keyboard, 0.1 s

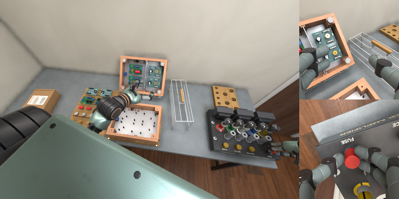R 674 709 138, -2 100 5, -91 -4 42, 17, tips 0 -16 145, 12 16 145, -12 20 146. L -15 488 402, 57 38 73, 76 10 -64, 59, tips 0 39 146, 12 -37 147, -12 -37 147. Base. Camera 1609, 0 83 56, 100 0 0

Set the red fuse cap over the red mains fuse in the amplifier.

R> z16 thumb 0 -3 0 index 0 3 0 middle 0 3 0
